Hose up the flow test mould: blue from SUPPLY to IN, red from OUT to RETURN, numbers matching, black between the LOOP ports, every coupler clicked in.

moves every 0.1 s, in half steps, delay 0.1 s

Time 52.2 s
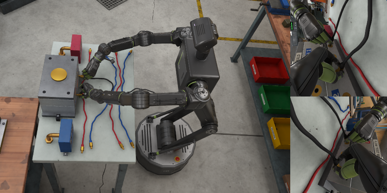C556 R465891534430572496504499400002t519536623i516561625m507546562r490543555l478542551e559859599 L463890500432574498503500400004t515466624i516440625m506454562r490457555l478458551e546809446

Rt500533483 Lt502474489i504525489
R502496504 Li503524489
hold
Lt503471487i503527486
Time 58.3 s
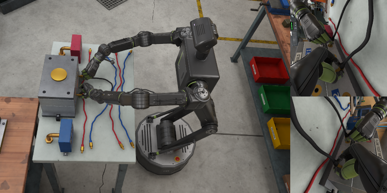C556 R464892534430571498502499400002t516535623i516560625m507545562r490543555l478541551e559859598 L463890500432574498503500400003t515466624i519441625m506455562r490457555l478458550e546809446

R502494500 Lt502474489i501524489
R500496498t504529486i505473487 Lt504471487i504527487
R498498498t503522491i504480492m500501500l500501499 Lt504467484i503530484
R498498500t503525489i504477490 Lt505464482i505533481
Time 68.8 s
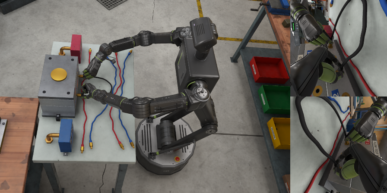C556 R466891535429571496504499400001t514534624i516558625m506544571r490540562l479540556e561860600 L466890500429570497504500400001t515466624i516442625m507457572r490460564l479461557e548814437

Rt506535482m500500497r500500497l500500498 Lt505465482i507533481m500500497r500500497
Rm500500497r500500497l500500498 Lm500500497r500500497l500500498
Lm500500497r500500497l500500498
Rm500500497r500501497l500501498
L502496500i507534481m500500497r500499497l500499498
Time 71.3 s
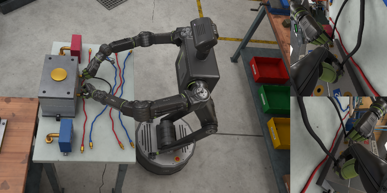C556 R464891534426567495505498400001t518535623i516558625m506545563r490542556l478541551e561861599 L464890500425566498503501400001t518465623i516441625m507455563r490458556l478458550e549818435

R504500502 L504500496
R506500502 L506500496
Lt504466483i507535480r500499500
L506498498
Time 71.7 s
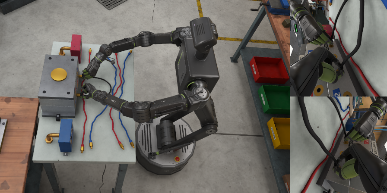C556 R464891535425566495505498400001t517535623i516559626m506545563r490542556l478541551e561861600 L464890500425566498504501400001t517465623i516441625m507455563r490458556l478458550e549819434

R506498500
hold
Rt505534483r499501500
Rt503526489i506471486 Lt503474489i505528487
R504498500t501509497i502489497r500500499 L504498498t501491497i501510497
R502498502t500499500i500501500r501499500 L502498498t500501500i500499500
Rt500497500i500503500 Lt500503500i500497500
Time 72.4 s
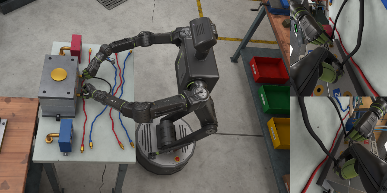C556 R464891535425566495505498400003t517534624i516560626m506545563r490542556l478541551e561861600 L465890500425566498504500400003t516465623i516440626m507455563r490457556l478458550e549819434

R504496502t500495499i499504499 L504496496500498500500t500505500i500496500
R513486517500504500500t499490500i499509499m500498503r500499504l500500503e505494520 L517488483500494500500t500510500i500492499m500499503r500502503l501502504
R525478533500510500500t498492501i499509499m500498505l500499503 L530482465500490500500t499508501i499492499m500501504r500503504l500501503
R524478541500522500500i500507499m500499507r499499507l501498506 L530482449500480500500i500494499m500502508r500500505l501502505e524508445
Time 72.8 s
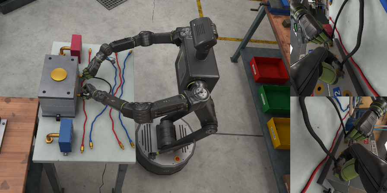C556 R466889537425567497502498400015t516527623i515570626m506544565r491541558l478541553e563860605 L467889498425566495507500400015t516473624i515430626m507455565r490458558l478459552e552819428

R518482545500530498500m500500506 L527486441502468500500m499501508r500500503l500501503e526514449
R510486542500536498500i501498499m500501506r500500504l500500503 L519490437502462500500i500503500e528520453
R504488538498538500500i500497500r500500502l500500502 L515490443502462498500i500504500r500500502l500500502e519520469
R504492538498538500500i500496501r500500502 L512494444500464498500m500500501r500500502
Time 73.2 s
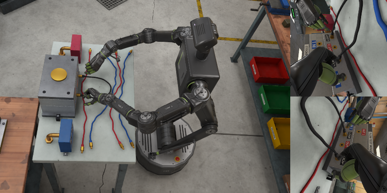C556 R469886547427567514480498402019t515524624i515573624m506543573r490540564l479540558e568863608 L472886484428566479529502404019t516476624i515427625m506457573r490459562l478461556e558822418

R504488540500536500500m500500501 L512490446500464500500i500503500m500500501r500500502l501500502
R506486538500536498500l500500501 L514490447500462500500r500500502l501500502
R506488538500538498500 L514492445500462498500
R504488538498538500500 L512492444502462498500
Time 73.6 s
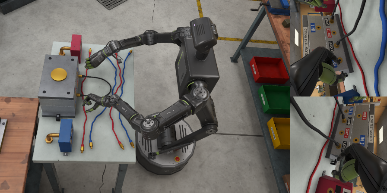C556 R470884557435569532454497411018t515524624i515570626m506543574r490540566l478539559e570866607 L475885472438568461555501416018t516476624i515430625m506457574r490459565l479461559e561825413

R502490540498538500500 L510492444502464500500r500501501
R504492538500536498500 L508494444500464500500e504498494
R504494534500536498500 L506494444500462498500
R502496534500538500500 L504494448500462498500
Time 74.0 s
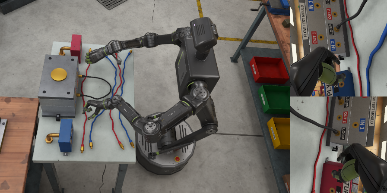C556 R471883566447570548431497428018t515524624i515570626m506543574r490540566l478539560e571869604 L477884459451569446576502434018t516476624i515430625m506457574r490460566l479461559e562825411

R502498534500536500500 L502494448500464498500
R503498532500536498500 L500496448500464500500
R503498532500538498500 L500496446500462500500
R501498534500538500500 L500496446500462498500
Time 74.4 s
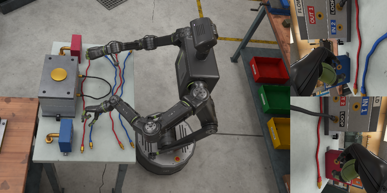C556 R471883574463571560414498449018t515524624i515570626m506543574r490540566l478539560e569870598 L478883447469570435591501458018t516476624i515430625m506457574r490460566l479461559e562826412

R501498534500536500500 L500496444500462498500e491498512
R500500538500536498500 L498498444500464500500e489500514
R496504544500536498500 L495500442500464500500e489500514
R490512550498532500500 L489508439500468498500
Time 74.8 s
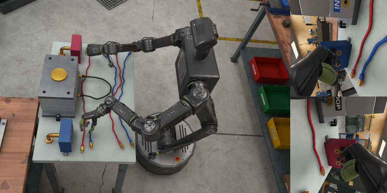C556 R471884582482572567403499475018t515524624i515570626m506543574r490540566l478539560e565869594 L478884434489570430599500485018t516476624i515430625m506457574r490460566l479461559e561826414

R486516551498528500500 L485512441500472500500
R488514544500520500500 L488514453500480500500
R491512532500512500500 L489512468500486500500
R495506518500506500500 L497506482
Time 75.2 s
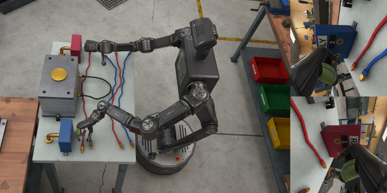C556 R469888592495572569400499493018t515524624i515570626m506543574r490540566l478539560e563868592 L475887423503571430600500503018t516476624i515430625m506457574r490460566l479461559e559828417

hold
hold
hold
hold
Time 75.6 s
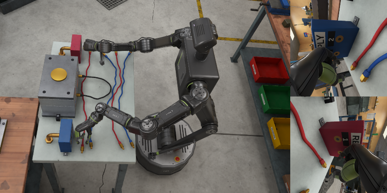C556 R468888593496572569400499495018t515524624i515570626m506543574r490540566l478539560e563867592 L475887421504571430600500505018t516476624i515430625m506457574r490460566l479461559e559828417

hold
R502500504 L500498502
hold
L500496502
hold
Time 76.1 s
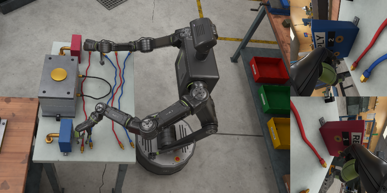C556 R468888594496572569400500495018t515524624i515570626m506543574r490540566l478539560e563867592 L475887422504571429600500505018t516476624i515430625m506457574r490460566l479461559e559828417

hold
hold
Le500510504
L502498502e506528502
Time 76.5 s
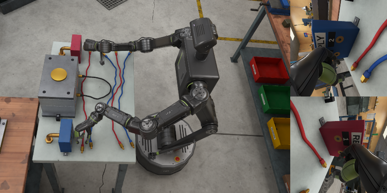C556 R468888594496572569400499495018t515524624i515570626m506543574r490540566l478539560e563867592 L474887422504571429600500505018t516476624i515430625m506457574r490460566l479461559e559829417

Le510542502
L504500498e510548504
L504498498e510548506
Le510548510
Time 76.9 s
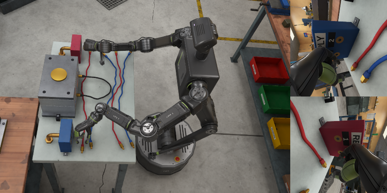C556 R468888594496572569400500495018t515524624i515570626m506543574r490540566l478539560e563867592 L474887422504571430600499505018t516476624i515430625m506457574r490460566l479461559e562838417

Le509548514
Le509546516
Le507544520
Le507542522
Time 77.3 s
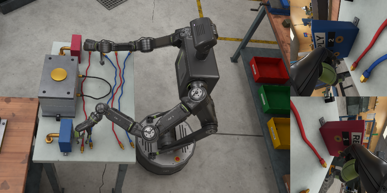C556 R468888594496572569400500495018t515524624i515570626m506543574r490540566l478539560e563867592 L474887422504571430600500505018t516476624i515430625m506457574r490460566l479461559e564848420

Le507542526
L504498500498498500500e507542530
Le507540532
Le506540534
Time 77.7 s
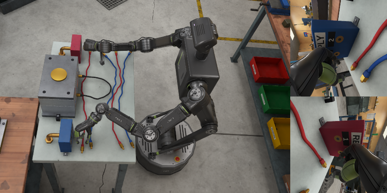C556 R468888594496572569400500495018t515524624i515570626m506543574r490540566l478539560e563867592 L474887422504571430600499506018t516476624i515430625m506457574r490460566l479461559e567857425

Le506536536
hold
L504498500
hold
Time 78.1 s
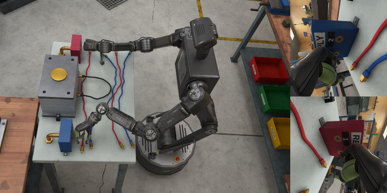C556 R468888594496572569400499495018t515524624i515570626m506543574r490540566l478539560e563867592 L474887422504571430600500506018t516476624i515430625m506457574r490460566l479461559e568862429

L502498500
hold
R502500502 L502500500
R502512506 L502512496
R502526510 L502526490502502500500
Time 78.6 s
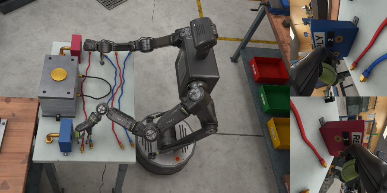C556 R468890594496572569400499495018t515524624i515570626m506543574r490540566l478539560e563867592 L474889421504571429600500506018t516476624i515430625m506457574r490460566l479461559e568862429

R504538510500502500500 L502536490
R504544510 L502540490
R502540506 L502538496
R502530504 L502530498
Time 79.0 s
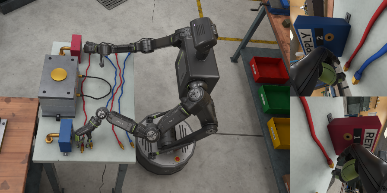C556 R468899596497572569400500496018t515524624i515570626m506543574r490540566l478539560e565869592 L474897419504571430600500505018t516476624i515430625m506457574r490460566l479461559e570865430

R502524500 L504524500
R504516500 L504516500
R504506500
L502500500502500500500
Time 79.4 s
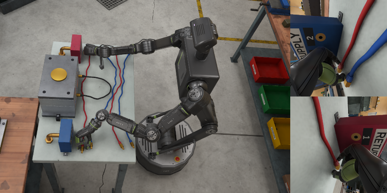C556 R468902596497572569400499496018t515524624i515570626m506543574r490540566l478539560e565870591 L474901419503571430600500505017t515476624i515430625m506457574r490460566l479461559e570866430

Lt500496500i500503500
Lt501492499i501507499m500500497r500500497l500500498
Rt500501500i500498500 Lt502487497i502512497
Rt501511497i501488497m500500499r500500499l501500499 Lt502479494i503521494m500500497r500500497l501500497
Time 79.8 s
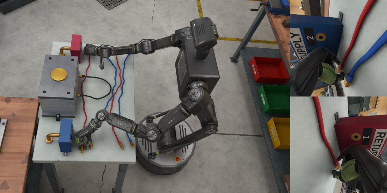C556 R468902596497572569400499496018t515524624i515570626m506543574r490540566l478539560e565870591 L474901419503572431600500505007t515468623i516435624m506457571r490460564l479461558e570866430

Rt503523494i504477493m500500497r500500497l501500497 L502498500t503474490i504526490m500500497r500500497
R502498500t504533487i506467486 Lt504469485i506531485m500500497l501499498
Rt504531486i506470485m500500497r500500497l501500497 Lt504473488i505527488m500500497r500500497l500500498
Rt504531486i506469485m500500497r500500497 Lt503479492i504520493m500500497l500500498
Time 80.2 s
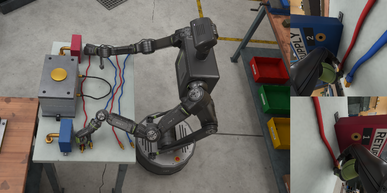C556 R468902596497572569400499496003t516533623i516560623m506543571r490540563l479539557e565870591 L474901419504572431600500505002t515465623i516439623m506457567r490460561l479460555e570866430

Rt503528488i505474488m500500497l500500498 Lt502487496i502512497m500500497r500499497l500500498
Rt502523491i504479491m500500497r500500497l500500498 Lt502484494i502516495m500500497r500499497l500499498
Rt503527488i505475489m500500497l500500498 Lt502479491i502519492m500499498l500499498
R504494502t504532484i506471485m500500497r500501497l500501498 L504496504t503474489i504525489r500499498
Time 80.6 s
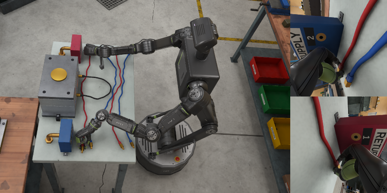C556 R468902596497572569400499496003t515533623i516559624m507544567r490540560l479540554e565870591 L474901419503572431600500505003t516466623i517439624m506457564r490459557l478459552e570866430

R512478503502496500500m500500497l500501498 L507484522500504500500t503471486i504528486m500499499l500499499
R518462503502490500500t503531486i506471486m500500497r500501498l500501498 L512470541500508500500t503473487i505525488m500499499r500499499l500499499
R516462503500480500500t502523491i504478491r500501498l500501498 L516456557500518500500t501480492i503518493m500499498r499499499l500499499
R512470501498472500500t500516495i502486495m500501498 L515452567500528500500t500488496i501512496
